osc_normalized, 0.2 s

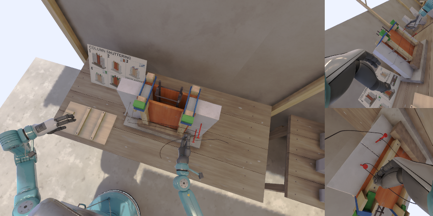R 673 -353 338, 83 6 56, 53 24 -81, 0, tips 16 46 123, 23 52 126, 5 45 124. L 556 236 363, 50 -28 -82, -57 61 -56, 66, tips 15 -6 125, 21 -87 126, 4 -87 126. Base. Camera 459 -261 1203, 35 8 -93, 29 -96 2

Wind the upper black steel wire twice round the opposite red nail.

[-0.005, 0.023, -0.062, -0.348, -0.026, 0.018, 1.00, 0.000, 0.000, 0.000, 0.000, 0.000, 0.000, 0.000, 0.000, 0.000, 0.000, 0.000, 0.000, 0.000, 0.000, 0.000, -0.38, 0.000, 0.000, 0.000, 0.000, 0.000, 0.000, 0.000, 0.000, 0.000, 0.000, 0.000, 0.000]
